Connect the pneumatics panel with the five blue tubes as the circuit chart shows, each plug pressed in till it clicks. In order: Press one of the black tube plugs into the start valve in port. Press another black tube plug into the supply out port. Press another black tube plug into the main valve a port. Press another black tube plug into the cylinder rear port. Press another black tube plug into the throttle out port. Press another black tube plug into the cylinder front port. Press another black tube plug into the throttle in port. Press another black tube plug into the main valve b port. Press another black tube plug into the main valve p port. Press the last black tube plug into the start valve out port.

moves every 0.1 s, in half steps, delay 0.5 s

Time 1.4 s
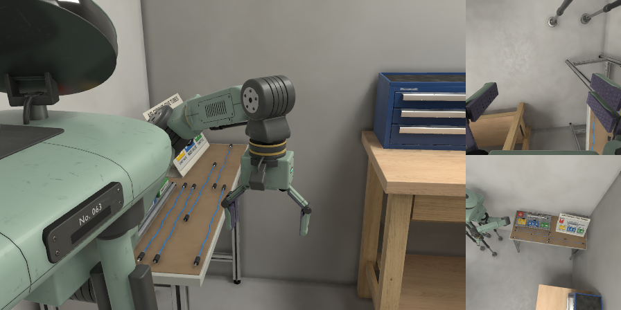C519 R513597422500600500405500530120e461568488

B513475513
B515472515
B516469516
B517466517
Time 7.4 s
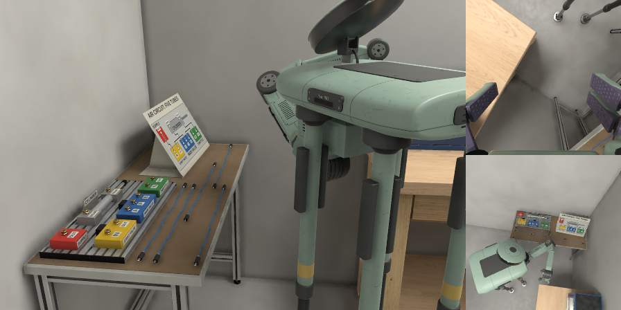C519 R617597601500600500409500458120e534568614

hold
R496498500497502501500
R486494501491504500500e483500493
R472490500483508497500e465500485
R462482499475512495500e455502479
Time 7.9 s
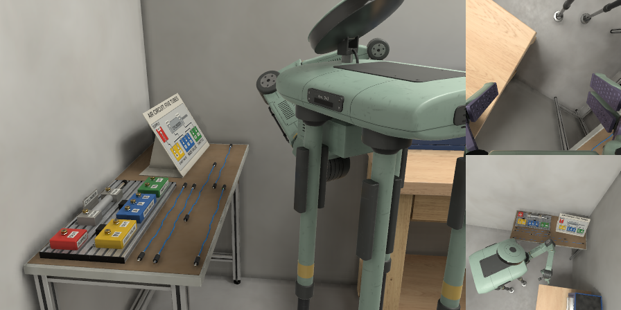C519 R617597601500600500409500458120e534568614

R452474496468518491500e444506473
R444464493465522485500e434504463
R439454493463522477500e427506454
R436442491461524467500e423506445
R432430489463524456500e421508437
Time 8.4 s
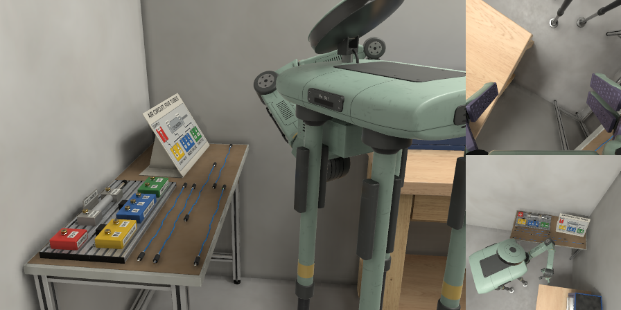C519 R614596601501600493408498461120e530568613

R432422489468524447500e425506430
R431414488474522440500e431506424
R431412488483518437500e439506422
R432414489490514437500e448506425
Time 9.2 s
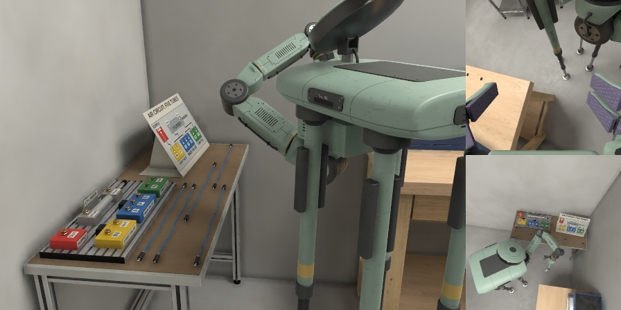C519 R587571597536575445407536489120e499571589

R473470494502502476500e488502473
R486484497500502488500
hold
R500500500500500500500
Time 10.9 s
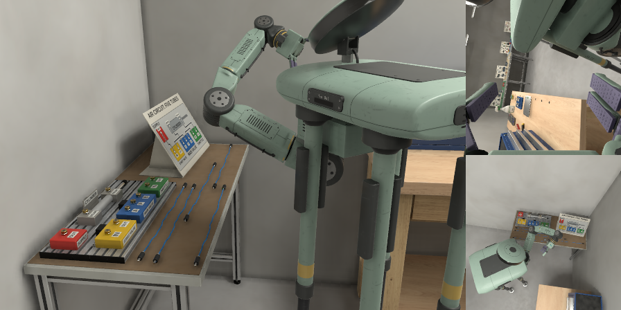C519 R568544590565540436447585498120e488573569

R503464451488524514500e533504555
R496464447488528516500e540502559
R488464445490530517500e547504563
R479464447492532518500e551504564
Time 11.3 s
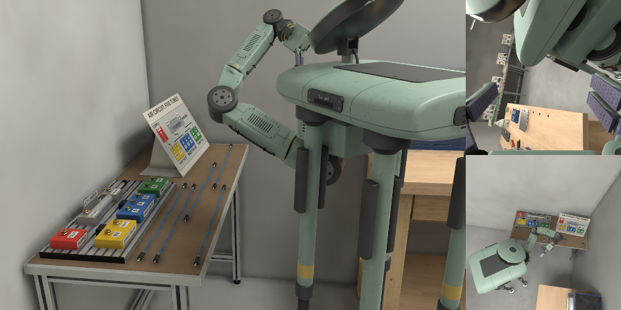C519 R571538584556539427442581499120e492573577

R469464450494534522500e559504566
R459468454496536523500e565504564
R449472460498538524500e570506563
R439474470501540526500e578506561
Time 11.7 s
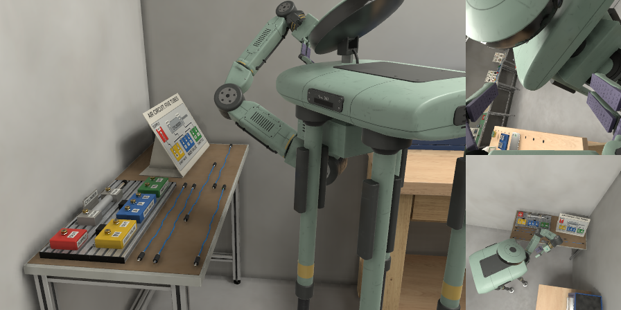C519 R572530573538538415434575504120e498573589

R432478482506540526500e583506556
R426482493510542527500e589506553
R422488508515542527500e597506548
R419494525520542525500e600508543
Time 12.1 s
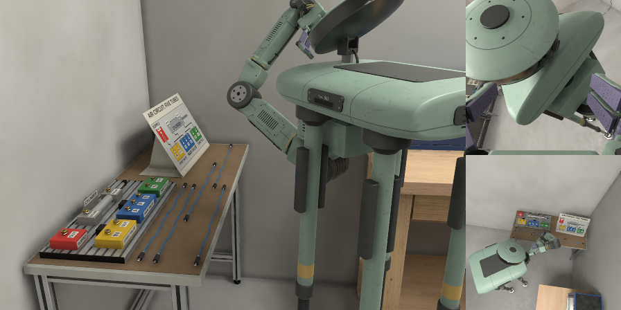C519 R566523562509538408426564519120e511573603

R420500544524544523500e604508536
R416508563528544520500e606508528
R393520587534546513500e604508520
R368536607540544502500e581504511
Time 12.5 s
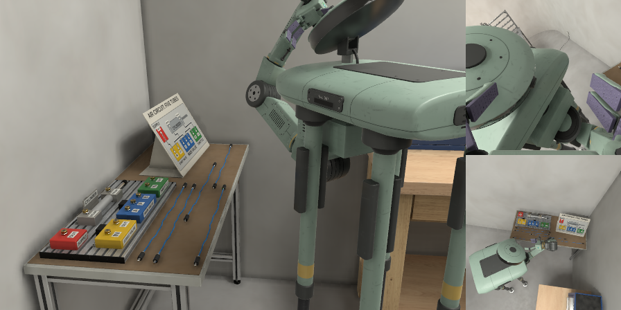C519 R551518557475541412424547544120e528574615

R359554615542538491500e553500505
R366570615536532481500e529504502
R382580599517534470500e513500501
R394586573492542461500e503496499
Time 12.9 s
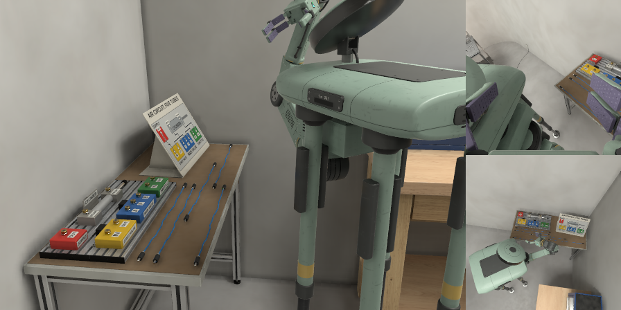C519 R533518565443548433436524573120e550576623

R401590545473554455500e493492496
R411590528465562452500e482490495
R421590522462566453500e481490494
R429592524465568457500e482490495
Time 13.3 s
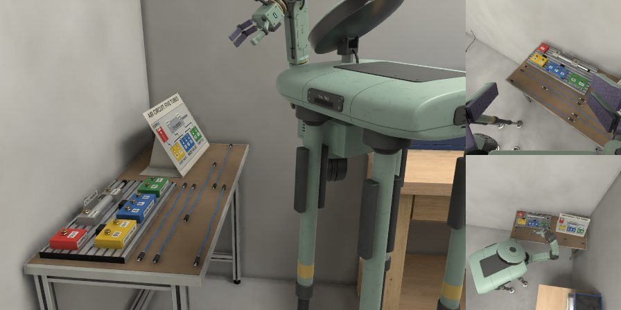C519 R504529589432566467459502591120e561576625

R437596526469568457500e482492495
R448594526474566460500e481494496
R459590527478566462500e484494496
R469586531483564465500e486494497
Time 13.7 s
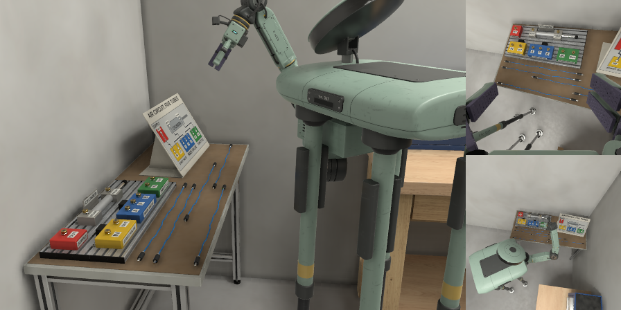C519 R482549601448583478498524597120e560575624

R477582533486560469500e488496498
R482578531489558471500e490496497
R489570531494552474500e490496497
R495562529495548476500e492496498
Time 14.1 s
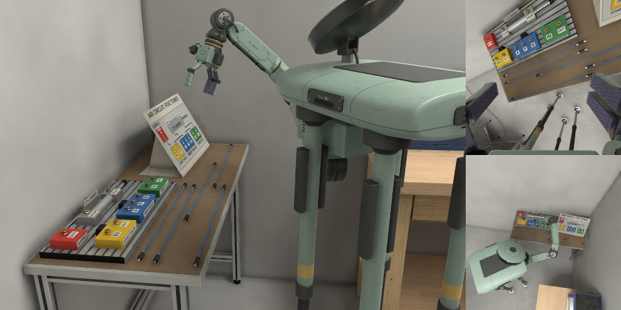C519 R469569607467592479554536576120e556573623

R498556529496544479500e495496497
R500550528498538483500e497496498
R503542523500532484500e497498498
R504534518501528487500e497498498
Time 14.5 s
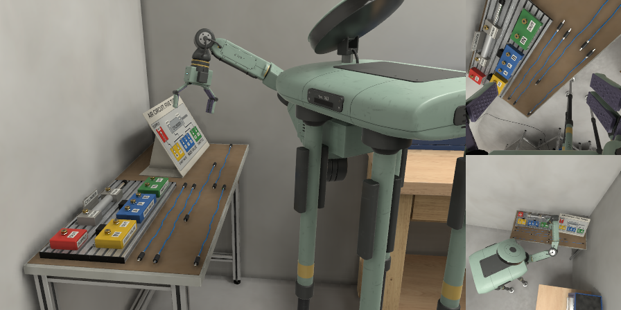C519 R463588614482596480589524538120e553573622

R503528515501524489500e498498499
R504520514499516493500e498498499
R502512508500510496500
R502506504
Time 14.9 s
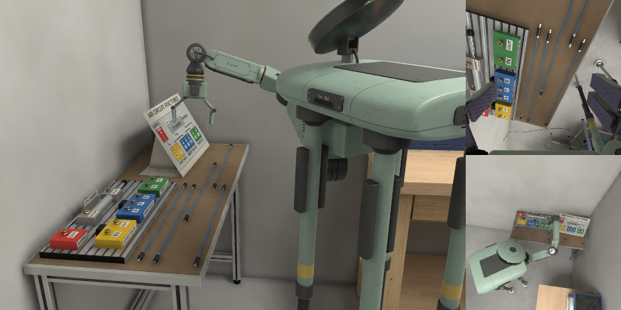C519 R463600620492598482599509506120e552572622

R500502500
hold
hold
hold
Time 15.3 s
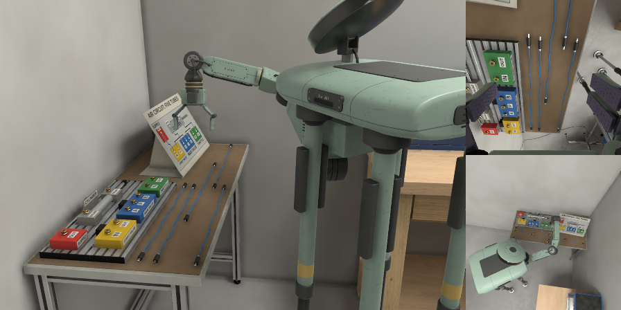C519 R463606624497598482599501489120e551572621

R501500473498500499460
R504502445497500501460
R504506420497500501460
R505510402496502500460e510508506
R506512396496502500460e503522511
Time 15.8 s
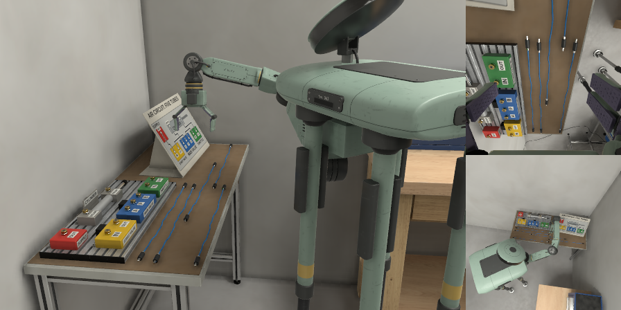C519 R464607624498599483599500486120e551571621

R505516397495500502460e502518508
R505518397495500502460e499506502
R505520397495500502460e487518506
R505520397495500502460e476530510
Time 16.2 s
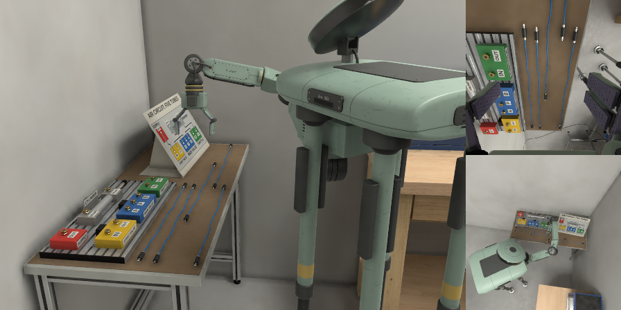C519 R464608614497598482599500486111e553570621

R505524397494502499462e474522506
R505524397494502499500
R504524399495500502500
R504526399495500502500
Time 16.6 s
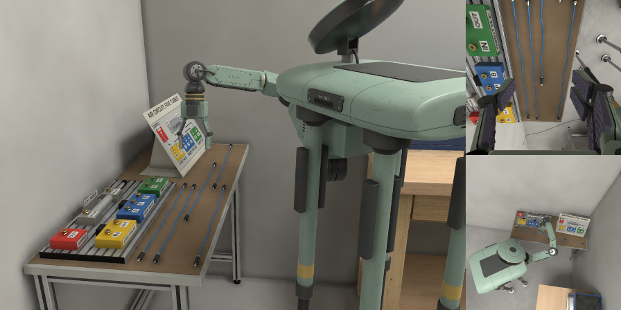C519 R466612591497598479599500485075e554573622

R505530397495500502500
R503530401495500502500
R505530402493502501500e453498485
R504532399e446498481
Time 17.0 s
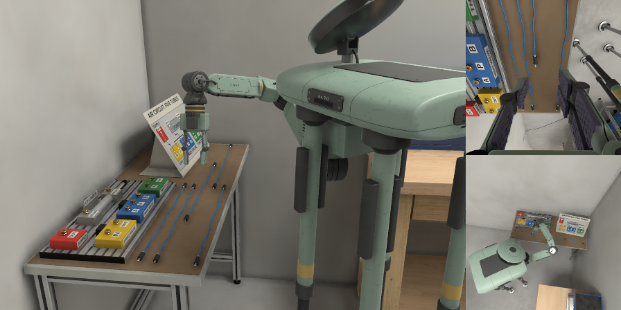C519 R467616569496597476599500484039e548576623

R503534401495500502500
R505534402495500502500
R505536402495502502500
R503540401495502502500e435492461
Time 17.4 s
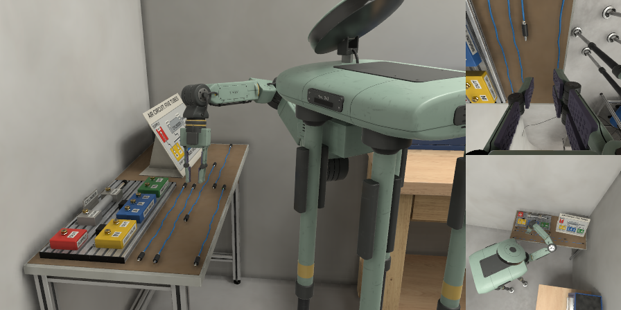C519 R469623547495596473599500484028e541574620

R503542405495500502500e434496458
R502542419495500502500e444498461
R502540436e448516470
R501534457e456534484
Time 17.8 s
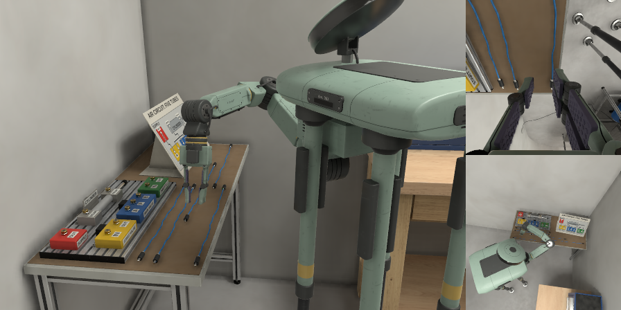C519 R470630525495595470599500483028e529572615

R499526477
hold
R499504497
hold
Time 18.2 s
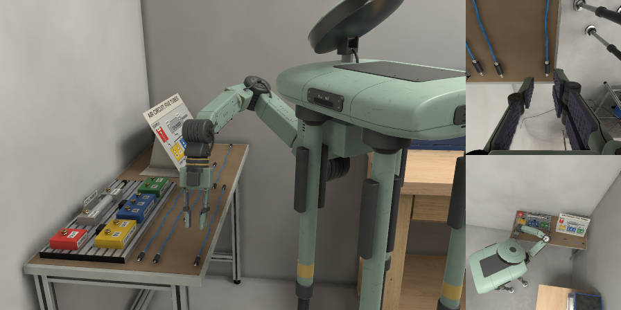C519 R472639505494594467598500483028e516570605

hold
R499520502498498499493
R497542501498494499500
R498548499499494502500
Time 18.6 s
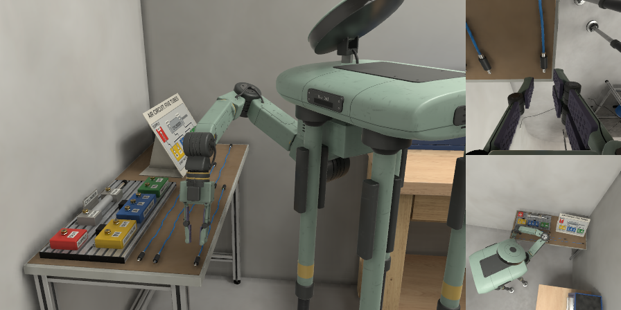C519 R472645499494594467598500483028e509575602

R498542499499496502500
R500528500
R499514502
R500510500
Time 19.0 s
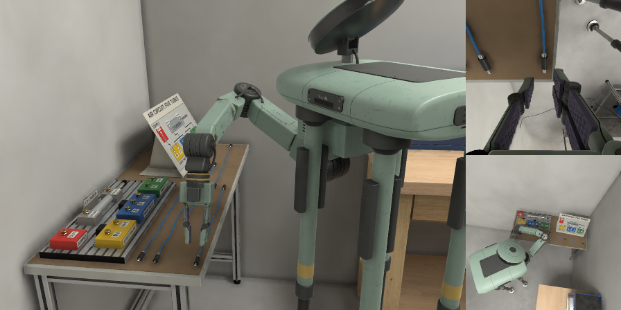C519 R472646499494594466599500483028e509576603

R500510500
R500512500
R500512500
R500508500
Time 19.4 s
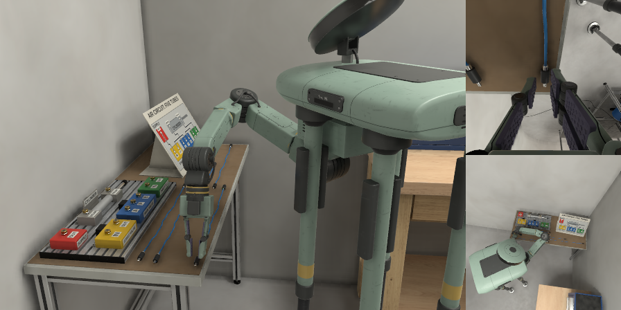C519 R471655499495594465599500486021e507580603

R500506500
R500506500500500500479
hold
hold
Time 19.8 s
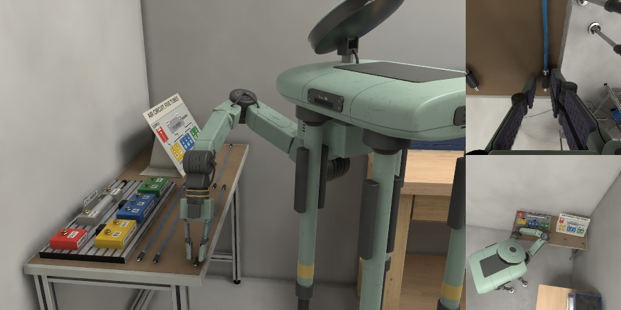C519 R471658499495594465599500486021e506581602

hold
hold
hold
hold
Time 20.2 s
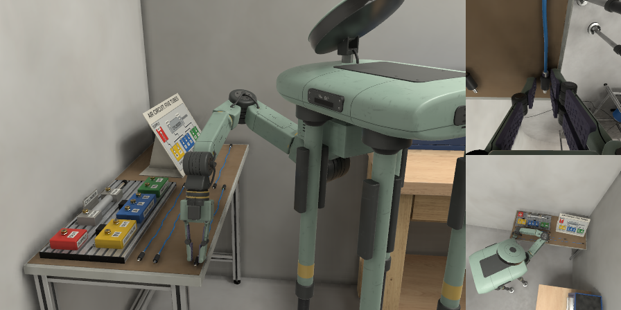C519 R472658499495594465599500486020e506581602

hold
hold
hold
R495484502
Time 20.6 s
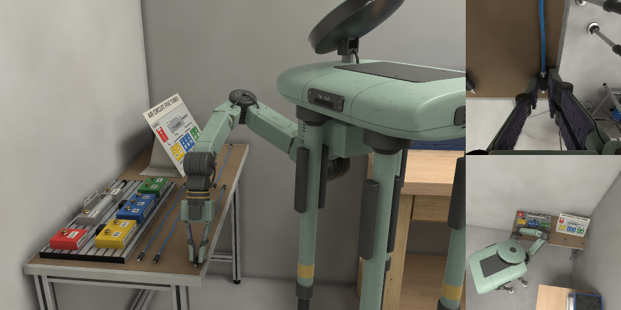C519 R472658499496594465599499486013e506581602

R496464500502496504500
R499452497507488511500
R501446494512480519500e503466483
R500444491517474523500e492486486
R499446490517474523500e481512489
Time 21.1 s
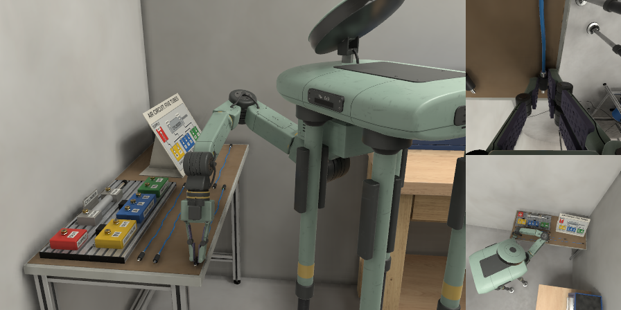C519 R472658499496594465599499486013e506581602

R498446487517474523500e480510486
R498446487517476523500e480504482
R495448488517476523500e480500479
R491448488517474523500e478502478
